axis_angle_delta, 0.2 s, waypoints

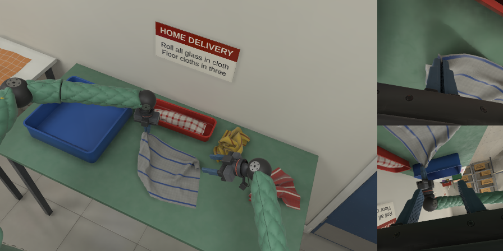R 760 -314 1112, 0 87 -50, -100 0 1, 61. L 875 50 956, 1 0 -100, 30 -95 0, 2. Camera 115 -472 2140, 58 24 -78, 47 -88 8

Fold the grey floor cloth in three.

right position: 0.0 0.0 0.0
left position: -0.7 -0.7 3.8; rotation: 0.01 0.01 1.00 6.5; gripper: 0.3
